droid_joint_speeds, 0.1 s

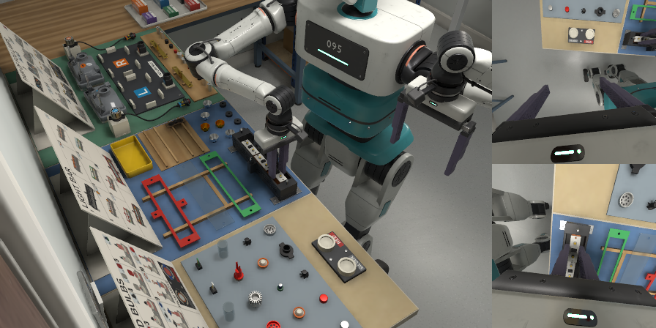R joints 74 17 -86 113 -105 95 17, 333 -11 884, 0 0 -100, 98 -21 0, 23. L joints 170 82 -126 131 -52 115 -126, 241 339 1143, 0 0 -100, 0 -100 0, 128. Torso joints 380. Base. Camera 1039 650 1908, -46 -52 -72, -73 68 -2

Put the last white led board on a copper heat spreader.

[-0.03, 0.00, -0.04, -0.02, -0.05, -0.03, -0.01, 0.90, 0.00, 0.00, 0.00, 0.00, 0.00, 0.00, 0.00, 0.00, 0.000, 0.000, 0.000, 0.00]
